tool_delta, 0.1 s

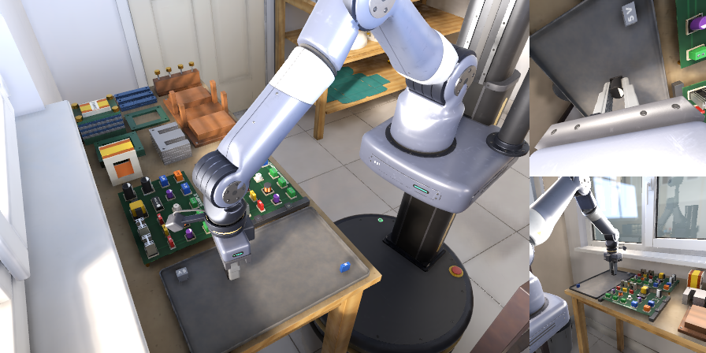R -75 607 431, -1 100 0, -38 0 93, 20. Base. Camera 655, -1 66 75, 100 2 0

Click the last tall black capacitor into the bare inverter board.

R485552477500500525480 B500500500
